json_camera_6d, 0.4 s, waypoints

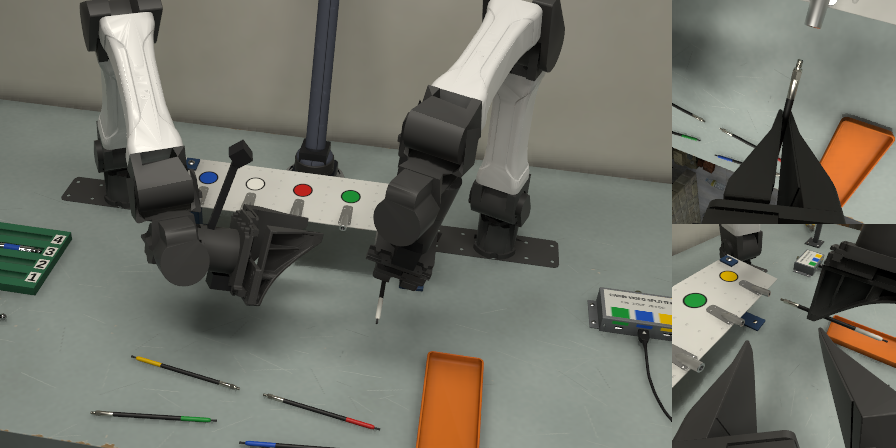R -38 6 1200, 91 14 38, 33 31 -89, 60. L 66 58 1214, -30 73 61, 94 33 7, 5. Camera 1685, 4 -80 -60
{"right": {"position": [-0.038, 0.006, 1.200], "rotation": [0.247, -0.940, -0.235, 0.327, 0.310, -0.893], "gripper": 0.060}, "left": {"position": [0.066, 0.058, 1.214], "rotation": [0.149, -0.596, 0.789, 0.941, 0.331, 0.072], "gripper": 0.005}}

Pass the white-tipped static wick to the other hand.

{"right": {"position": [-0.038, 0.006, 1.200], "rotation": [0.246, -0.940, -0.234, 0.327, 0.308, -0.893], "gripper": 0.060}, "left": {"position": [0.067, 0.053, 1.221], "rotation": [0.149, -0.596, 0.789, 0.941, 0.331, 0.072], "gripper": 0.000}}
